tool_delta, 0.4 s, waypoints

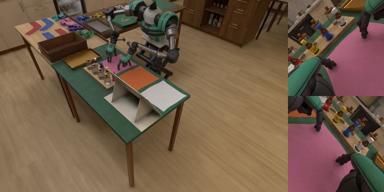R -280 957 1516, 0 100 0, -40 0 -92, 96, tips 15 -12 123, 23 106 124, 6 107 125, -10 40 66, -21 39 59. L -157 956 1378, 0 100 0, 86 0 51, 96, tips 15 12 123, 24 -106 124, 7 -106 126, -10 -40 66, -21 -39 59. Base. Camera 1792, 1 69 72, 100 -2 0

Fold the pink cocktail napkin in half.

R499499508t500499500i500501500m500499500r500500500l500501500 L500500508t500500500i500500500m500500500r500500500l501500500
